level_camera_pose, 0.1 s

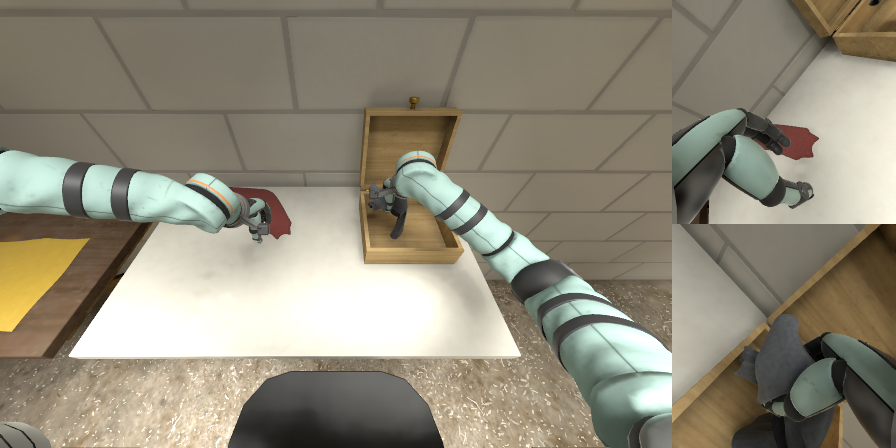R 144 447 455, 0 100 -1, 0 1 100, 16, tips 13 24 104, 18 53 105, 4 54 106. L -174 412 339, 0 100 0, -9 0 -100, 45, tips 13 -11 104, 17 -68 105, 3 -69 105. Base. Head 0 45. Camera 1425, 0 76 65, 100 0 0
R536612364500600499500501600016t500500500i500500500m500500500 L457603335500600500491500400045t500500500i500500500m500500500 B500500500 E500500

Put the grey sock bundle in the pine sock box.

R541619364500600500500500600014t500501501i500500501m500499500
